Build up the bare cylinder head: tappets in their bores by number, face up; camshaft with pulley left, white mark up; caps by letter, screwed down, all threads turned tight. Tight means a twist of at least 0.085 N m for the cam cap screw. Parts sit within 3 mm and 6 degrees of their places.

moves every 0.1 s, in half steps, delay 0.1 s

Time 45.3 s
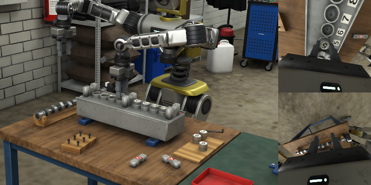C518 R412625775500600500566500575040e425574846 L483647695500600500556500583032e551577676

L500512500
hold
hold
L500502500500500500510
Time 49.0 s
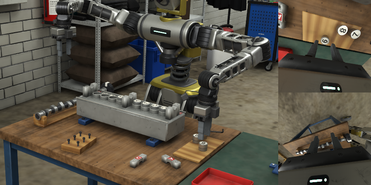C518 R412625775500600500566500575040e425574846 L562663636500600500556500583042e615589681

L500502500
L500512500
L501522502
L500528500
L498528501
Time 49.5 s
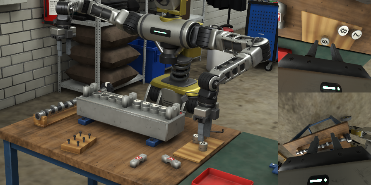C518 R412625775500600500566500575040e425574846 L562665636500600500556500583042e614590681

L498524501
L500520500
L500512500
hold
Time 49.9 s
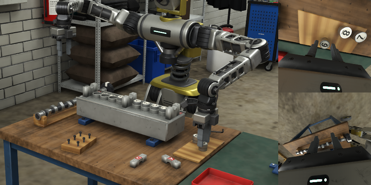C518 R412625775500600500566500575040e425574846 L562671636500600500556500583042e613591680

hold
L500500500500500500484
hold
hold
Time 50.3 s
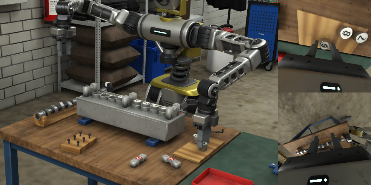C518 R412625775500600500566500575040e425574846 L562671636500600500556500583037e613591680

hold
L500496500
L500484500
L498464501
L490436506
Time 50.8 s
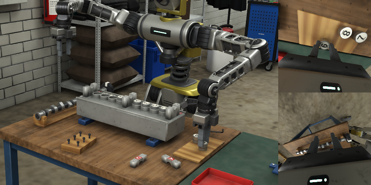C518 R412625775500600500566500575040e425574846 L562669636500600500556500583032e614590681

L480414514
L464408525
L452412536
L443416541500500500500e482472491
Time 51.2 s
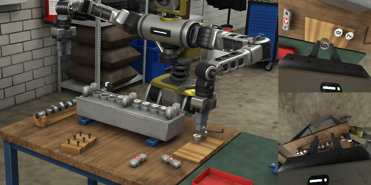C518 R412625775500600500566500575040e425574846 L556651640500600500556500583032e614587681

L440422543
L432436550
L424452556
L417472560
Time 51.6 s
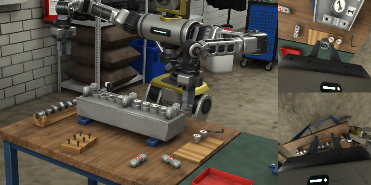C518 R412625775500600500566500575040e425574846 L544637649500600500556500583032e610582679

L414488562e438472479
L412498563e431474480
L412498563e428476482
L411500565e420476486
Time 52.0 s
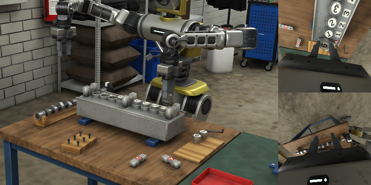C518 R412625775500600500566500575040e425574846 L526633662500600500556500583032e597577675

L412500563
L412500563
L411500562
L411500562
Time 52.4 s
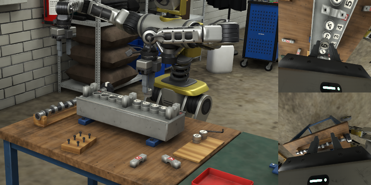C518 R412625775500600500566500575040e425574846 L507633676500600500556500583032e579573672

L412498563e407486513
L414500565e405486520
L414502562e407492526
L423516554e417506526
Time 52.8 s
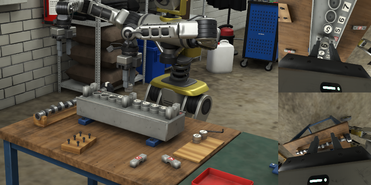C518 R412625775500600500566500575040e425574846 L486633692500600500556500583032e553570677

L438530544e430516522
L462536527e456518513
L483532511e483514504
L497520503
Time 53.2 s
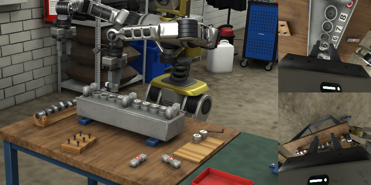C518 R412625775500600500566500575040e425574846 L475639700500600500556500583032e543572680

hold
hold
hold
L502510499
L502522499
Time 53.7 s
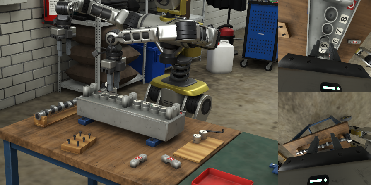C518 R412625775500600500566500575040e425574846 L474641701500600500556500583032e542574680

L500526500
L500524500
L500522500
L502522499
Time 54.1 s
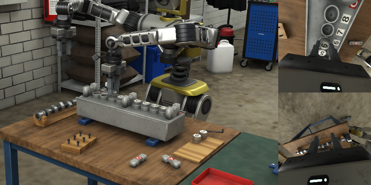C518 R412625775500600500566500575040e425574846 L474647701500600500556500583032e542577680

hold
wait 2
L502502499500500500510
hold
hold
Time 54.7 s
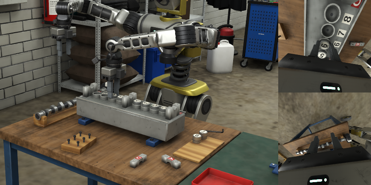C518 R412625775500600500566500575040e425574846 L474649701499600500556500583032e542578679

hold
hold
hold
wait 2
L498490501
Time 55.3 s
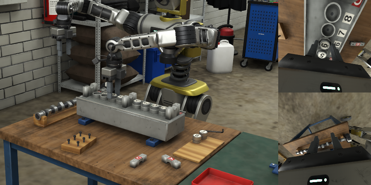C518 R412625775500600500566500575040e425574846 L475649700500600500556500583042e542578679

L498476501
L513460494500498500500
L538448483500492500500e543464490
L566454473500488500500
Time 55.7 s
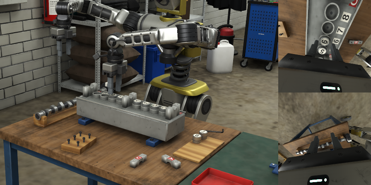C518 R412625775500600500566500575040e425574846 L478641699500600500554500584042e546573678

L587476466500488500500
L597496463502486499500
L600502460502486499500
L599500459499486498500e606502489
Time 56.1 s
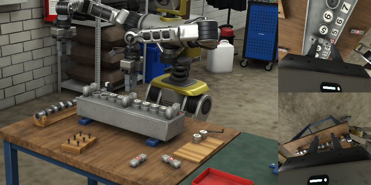C518 R412625775500600500566500575040e425574846 L495638692500600501546500589042e562572674

L600500460499486498500e604502499
L598500462502486499500e606510505
L598500462502486499500
L597500460499486498500
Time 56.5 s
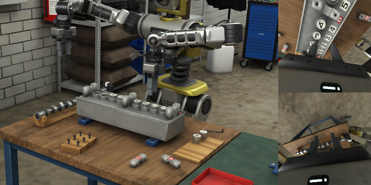C518 R412625775500600500566500575040e425574846 L517638683499600501536500593042e585573673

L600502460499486498500
L600500460500486500500
L598500462500486500500
L597504460500486497500
